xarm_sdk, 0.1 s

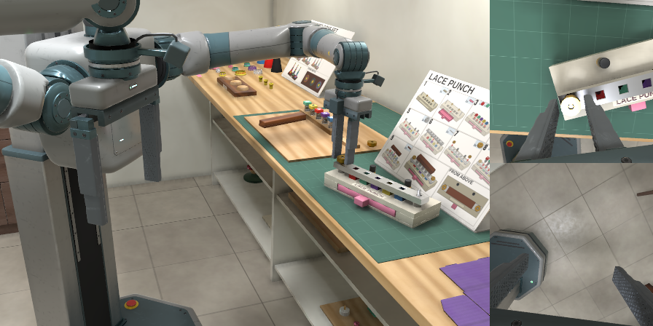R 400 -451 1072, 0 0 -100, 0 -100 0, 128. L 582 249 885, 0 -1 -100, 77 -64 0, 39. Base. Camera 774 -987 1382, -32 86 -39, 94 35 0
right.set_servo_cartesian([399.8, -450.7, 1071.8, -179.9, 0.1, 0.0])
right.set_gripper_position(850)
left.set_servo_cartesian([582.3, 249.3, 884.9, 179.8, 0.3, 50.5])
left.set_gripper_position(259)
base.move(0.0, 0.0, 0.0)

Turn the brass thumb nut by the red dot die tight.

right.set_servo_cartesian([400.0, -450.5, 1071.9, -179.9, 0.1, 0.0])
left.set_servo_cartesian([582.6, 249.9, 885.1, 180.4, 0.4, 83.0])
